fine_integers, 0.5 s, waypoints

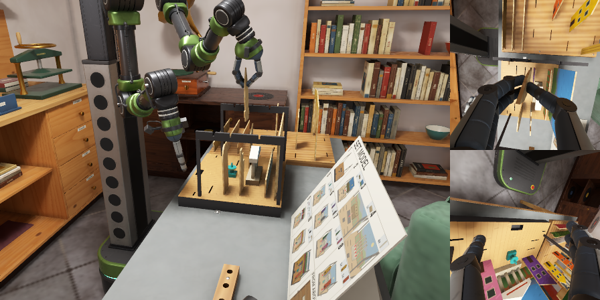R 315 -379 126, -1 56 -83, -35 77 53, 126, tips 0 -75 145, 12 74 146, -12 74 146. L 496 -205 313, -9 22 -97, 99 -2 -10, 0, tips 0 8 143, 12 -6 146, -12 -6 146. Base. Camera 670 -1340 529, -20 91 -38, 98 21 0
31457,-37915,12612,-5192,28631,8856,12610,0,-7523,14525,1152,7395,14642,-1151,7382,14648,49619,-20476,31264,-20918,-20265,-1298,0,0,837,14343,1151,-617,14578,-1152,-615,14597,0,0,0

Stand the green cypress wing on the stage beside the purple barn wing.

31461,-37894,12617,-5195,28632,8849,12610,0,-7519,14529,1152,7386,14649,-1152,7356,14655,46762,-21010,18612,-19976,-20507,-1622,0,0,-1559,12945,1151,1343,13495,-1151,1476,13450,5,7,1
